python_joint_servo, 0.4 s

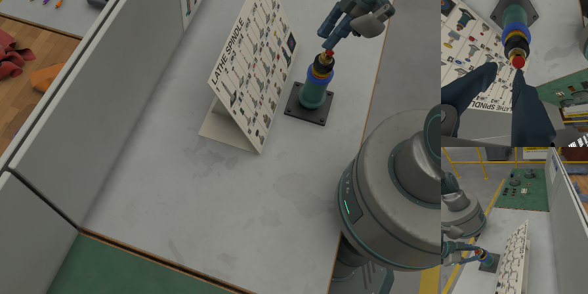R joints 82 31 120 40 48 -124, 205 -394 290, 45 25 -86, -20 96 17, 33. Torso joints 344. Base. Camera 488 360 1116, 0 -46 -89, -100 -2 1
arm.servo_j([1.433, 0.546, 2.103, 0.701, 0.833, -2.167])
arm.gripper.move(0.033)
torso.move(0.344)
base.move(0.000, 0.000, 0.000)

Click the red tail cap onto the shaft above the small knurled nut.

arm.servo_j([1.435, 0.576, 2.104, 0.721, 0.809, -2.197])
